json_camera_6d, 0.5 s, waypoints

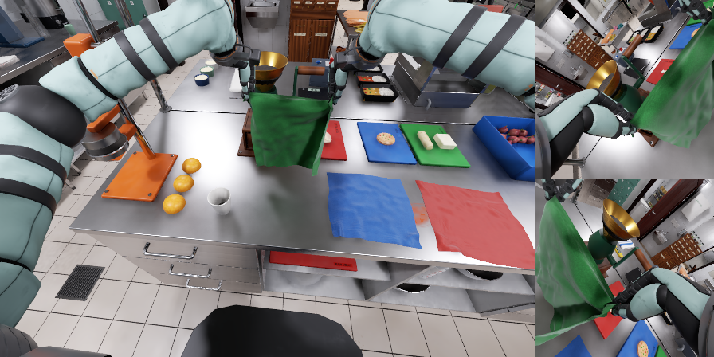R 162 -199 506, 0 64 77, -21 -75 63, 0, tips 12 30 105, 20 40 105, 4 43 107. L -51 -213 519, 2 64 77, -30 73 -61, 0, tips 13 -35 105, 22 -41 105, 2 -38 106. Base. Head 6 46. Camera 1424, -1 -64 -77
{"right": {"position": [0.162, -0.199, 0.506], "rotation": [-0.977, 0.164, -0.137, -0.214, -0.747, 0.629], "gripper": 0.000, "thumb": [0.012, 0.030, 0.105], "index": [0.020, 0.040, 0.105], "middle": [0.004, 0.043, 0.107]}, "left": {"position": [-0.051, -0.213, 0.519], "rotation": [0.954, 0.221, -0.204, -0.300, 0.734, -0.610], "gripper": 0.000, "thumb": [0.013, -0.035, 0.105], "index": [0.022, -0.041, 0.105], "middle": [0.002, -0.038, 0.106]}, "base": [0.000, 0.000, 0.000], "head": [0.098, 0.799]}

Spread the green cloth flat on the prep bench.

{"right": {"position": [0.159, -0.172, 0.489], "rotation": [-0.955, 0.232, -0.187, -0.298, -0.730, 0.615], "gripper": 0.000, "thumb": [0.014, 0.051, 0.097], "index": [0.016, 0.030, 0.100], "middle": [0.004, 0.033, 0.102]}, "left": {"position": [-0.055, -0.185, 0.501], "rotation": [0.943, 0.250, -0.219, -0.333, 0.724, -0.605], "gripper": 0.000, "thumb": [0.015, -0.054, 0.097], "index": [0.017, -0.031, 0.101], "middle": [0.004, -0.032, 0.102]}, "base": [0.000, 0.000, 0.000], "head": [0.100, 0.799]}
